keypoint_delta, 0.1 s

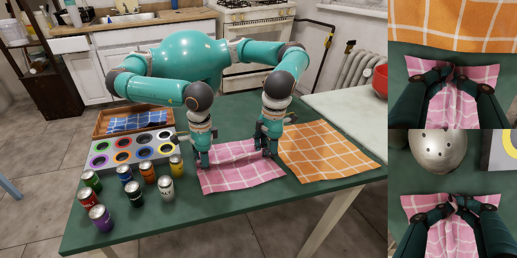R -4 464 417, 0 100 0, -21 0 98, 0, tips 0 -5 143, 12 8 143, -12 4 145. L 194 464 454, -1 100 0, 22 0 -98, 0, tips 0 3 141, 12 -8 144, -12 -7 145. Base. Camera 480, -4 61 79, 100 6 0

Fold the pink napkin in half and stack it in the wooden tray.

R500499499500499500500499500t500523485i500488494m500478488 L500499500t500481487i500515493m500520490 B500500500
